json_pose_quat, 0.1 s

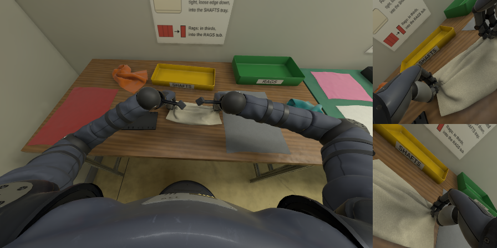R 507 -118 872, 8 -1 -100, 100 -3 8, 0, tips 16 48 121, 20 60 126, 4 56 125, -13 51 122, -27 53 109. L 505 96 871, 8 -3 -100, -98 20 -8, 0, tips 17 -48 120, 20 -60 126, 4 -53 124, -13 -51 122, -28 -53 110. Base. Head 3 58. Camera 119 4 1351, 53 3 -85, 5 -100 0
{"right": {"position": [0.507, -0.118, 0.872], "rotation": [0.032, 0.718, 0.695, 0.028], "gripper": 0.000, "thumb": [0.016, 0.048, 0.121], "index": [0.020, 0.060, 0.126], "middle": [0.004, 0.056, 0.125], "ring": [-0.013, 0.051, 0.122], "little": [-0.027, 0.053, 0.109]}, "left": {"position": [0.505, 0.096, 0.871], "rotation": [0.022, -0.630, 0.775, -0.036], "gripper": 0.000, "thumb": [0.017, -0.048, 0.120], "index": [0.020, -0.060, 0.126], "middle": [0.004, -0.053, 0.124], "ring": [-0.013, -0.051, 0.122], "little": [-0.028, -0.053, 0.110]}, "base": [0.000, 0.000, 0.000], "head": [0.052, 1.013]}

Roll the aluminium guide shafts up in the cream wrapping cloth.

{"right": {"position": [0.510, -0.118, 0.880], "rotation": [0.002, 0.718, 0.696, 0.001], "thumb": [0.019, 0.069, 0.110], "index": [0.020, 0.039, 0.118], "middle": [0.004, 0.047, 0.121], "little": [-0.027, 0.052, 0.109]}, "left": {"position": [0.508, 0.096, 0.880], "rotation": [-0.007, -0.631, 0.776, -0.009], "thumb": [0.019, -0.067, 0.110], "index": [0.020, -0.040, 0.118], "middle": [0.004, -0.049, 0.122], "ring": [-0.013, -0.050, 0.122], "little": [-0.028, -0.052, 0.110]}}
